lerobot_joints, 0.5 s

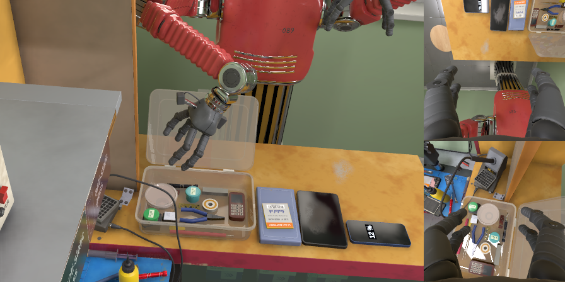R joints 116 24 -115 84 -95 100 42, 608 -249 181, 12 -56 -82, -98 -22 0, 95, tips 18 -56 147, 18 55 147, -18 55 147, -18 -55 146. L joints 144 35 -97 91 -49 110 -29, 418 169 454, 0 0 -100, 0 -100 0, 126, tips 18 74 147, 18 -74 147, -18 -74 147, -18 74 147. Torso joints 368. Camera 1526 -194 933, -79 3 -62, -3 100 8
{"right_j1.pos": 116.1, "right_j2.pos": 23.5, "right_j3.pos": -114.7, "right_j4.pos": 83.5, "right_j5.pos": -94.9, "right_j6.pos": 100.2, "right_j7.pos": 41.6, "right_grip.pos": 75, "right_thumb_x.pos": 18.4, "right_thumb_y.pos": -55.9, "right_thumb_z.pos": 146.6, "right_index_x.pos": 18.4, "right_index_y.pos": 55.2, "right_index_z.pos": 146.8, "right_middle_x.pos": -18.4, "right_middle_y.pos": 55.2, "right_middle_z.pos": 146.6, "right_ring_x.pos": -18.4, "right_ring_y.pos": -55.4, "right_ring_z.pos": 146.4, "left_j1.pos": 144.3, "left_j2.pos": 35.1, "left_j3.pos": -96.8, "left_j4.pos": 91.2, "left_j5.pos": -48.7, "left_j6.pos": 109.7, "left_j7.pos": -28.9, "left_grip.pos": 100, "left_thumb_x.pos": 18.4, "left_thumb_y.pos": 74.0, "left_thumb_z.pos": 146.6, "left_index_x.pos": 18.4, "left_index_y.pos": -74.0, "left_index_z.pos": 146.6, "left_middle_x.pos": -18.4, "left_middle_y.pos": -74.0, "left_middle_z.pos": 146.6, "left_ring_x.pos": -18.4, "left_ring_y.pos": 74.1, "left_ring_z.pos": 146.5, "t1.pos": 367.8}

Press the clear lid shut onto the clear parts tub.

{"right_j1.pos": 116.1, "right_j2.pos": 23.1, "right_j3.pos": -114.6, "right_j4.pos": 82.8, "right_j5.pos": -94.5, "right_j6.pos": 100.7, "right_j7.pos": 41.6, "right_grip.pos": 76, "right_thumb_x.pos": 18.4, "right_thumb_y.pos": -55.5, "right_thumb_z.pos": 146.5, "right_index_x.pos": 18.4, "right_index_y.pos": 55.0, "right_index_z.pos": 146.7, "right_middle_x.pos": -18.4, "right_middle_y.pos": 55.1, "right_middle_z.pos": 146.8, "right_ring_x.pos": -18.4, "right_ring_y.pos": -55.1, "right_ring_z.pos": 146.6, "left_j1.pos": 144.3, "left_j2.pos": 35.1, "left_j3.pos": -96.8, "left_j4.pos": 91.3, "left_j5.pos": -48.8, "left_j6.pos": 109.6, "left_j7.pos": -28.9, "left_grip.pos": 100, "left_thumb_x.pos": 18.4, "left_thumb_y.pos": 74.0, "left_thumb_z.pos": 146.6, "left_index_x.pos": 18.4, "left_index_y.pos": -74.0, "left_index_z.pos": 146.6, "left_middle_x.pos": -18.4, "left_middle_y.pos": -74.0, "left_middle_z.pos": 146.6, "left_ring_x.pos": -18.4, "left_ring_y.pos": 74.1, "left_ring_z.pos": 146.5, "t1.pos": 367.7}
